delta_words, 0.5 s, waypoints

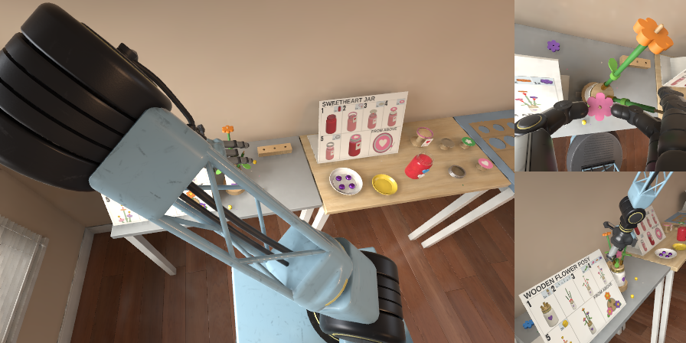R -135 751 581, 19 86 47, 95 -28 12, 35, tips 0 -31 158, 30 105 172, 0 27 160, -30 104 172. Base. Camera 981, 0 82 58, 100 0 0

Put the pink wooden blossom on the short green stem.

R down 2 close 15t500502499i500498501m500496498r500500500 B500500500
